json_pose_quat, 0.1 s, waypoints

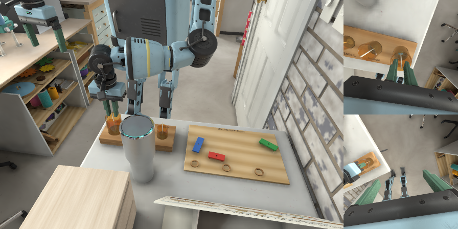R 418 -155 332, 0 0 -100, 0 -100 0, 110. L 444 70 125, 1 -1 -100, 22 -97 1, 17. Base. Camera 915 471 620, -71 -26 -65, -35 94 2
{"right": {"position": [0.418, -0.155, 0.332], "rotation": [0.000, 1.000, -0.001, 0.000], "gripper": 0.110}, "left": {"position": [0.444, 0.070, 0.125], "rotation": [0.006, 0.994, 0.112, 0.005], "gripper": 0.017}, "base": [0.000, 0.000, 0.000]}

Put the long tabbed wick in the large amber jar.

{"left": {"rotation": [0.007, 0.994, 0.111, 0.004], "gripper": 0.025}, "base": [0.000, -0.001, 0.000]}
